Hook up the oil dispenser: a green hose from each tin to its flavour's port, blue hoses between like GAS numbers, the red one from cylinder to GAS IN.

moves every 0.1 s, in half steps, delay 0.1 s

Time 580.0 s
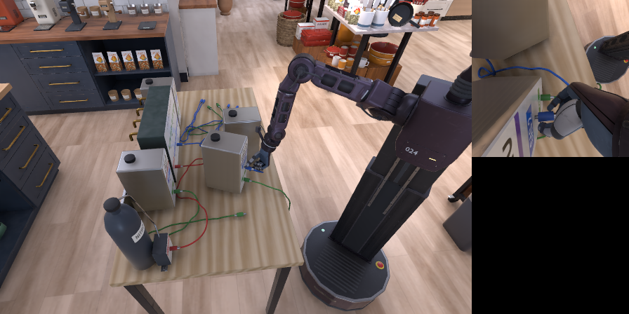C545 R514709438421545457539589523014t512520604i512558605m505536562r491533555l482533550e557604457

R521506492510488533500r501501501
R519506494508490529500e496534509
R515504495506492523500e503532528
R510502498503496514500r500501501
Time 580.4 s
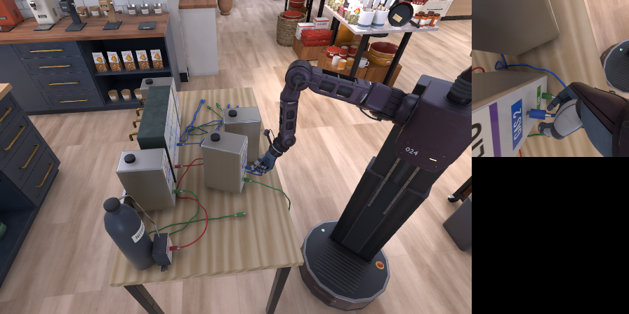C545 R518710437417530453516593532014t512520604i512558605m505536562r492533555l482533550e554609455

R504500499501498506500
Rr499501501
hold
hold
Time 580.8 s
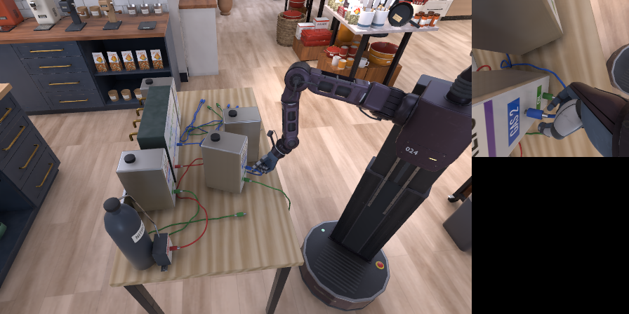C545 R519710437416526452510594534014t512520604i512558605m505536562r492534556l482533550e555612458

Rr500501500
Rr500501500
hold
hold
R502500498
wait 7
Rr500499500
hold
hold
